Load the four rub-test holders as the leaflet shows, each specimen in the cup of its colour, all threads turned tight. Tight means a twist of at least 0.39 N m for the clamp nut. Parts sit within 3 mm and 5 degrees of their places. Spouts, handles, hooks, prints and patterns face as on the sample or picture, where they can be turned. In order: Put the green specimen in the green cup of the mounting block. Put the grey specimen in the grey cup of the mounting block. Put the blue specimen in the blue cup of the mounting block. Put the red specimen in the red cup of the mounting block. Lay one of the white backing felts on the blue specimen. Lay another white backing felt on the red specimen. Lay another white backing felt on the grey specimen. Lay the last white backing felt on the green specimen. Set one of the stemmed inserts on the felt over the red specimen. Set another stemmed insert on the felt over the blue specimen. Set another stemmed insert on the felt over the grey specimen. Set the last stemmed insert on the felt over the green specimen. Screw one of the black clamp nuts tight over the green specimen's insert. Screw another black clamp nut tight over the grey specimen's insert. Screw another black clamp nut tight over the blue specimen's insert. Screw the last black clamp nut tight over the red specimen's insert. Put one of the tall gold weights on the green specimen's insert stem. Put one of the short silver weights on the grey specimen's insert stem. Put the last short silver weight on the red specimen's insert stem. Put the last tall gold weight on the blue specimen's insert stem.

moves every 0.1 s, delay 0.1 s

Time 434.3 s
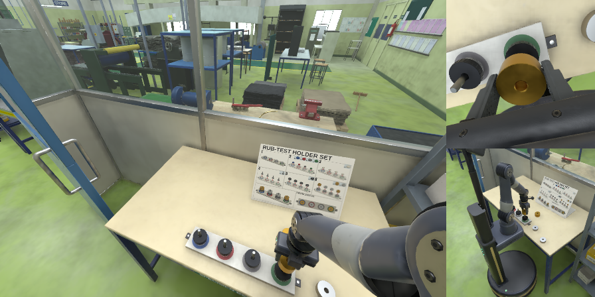C537 R554658302500600500593500462055e547529256

R501501499
R501502499
R500503499
R500504499
R500506499
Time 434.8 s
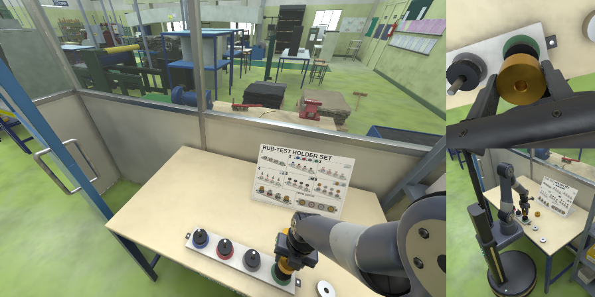C537 R554660302500600500593500462055e548529259

R501510500
R501514501
R501516501
R501515501
R501510501
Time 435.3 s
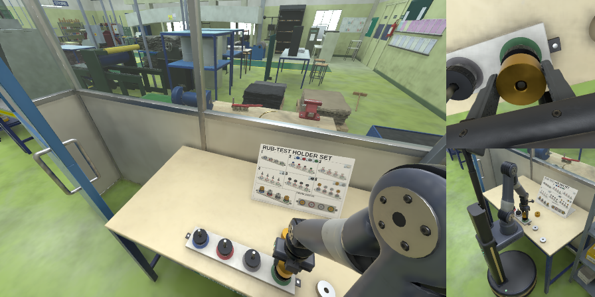C537 R554669302500600499593500462055e549532270

R501505501
R501502501
R501500501
R501499501
hold
